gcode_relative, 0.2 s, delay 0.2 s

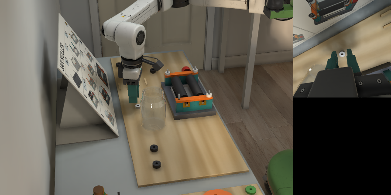R 846 101 51, 0 0 -100, -22 -98 0, 25. Base. Camera 884 1283 796, -6 -84 -54, -100 8 -3

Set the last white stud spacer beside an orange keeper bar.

G4 P0
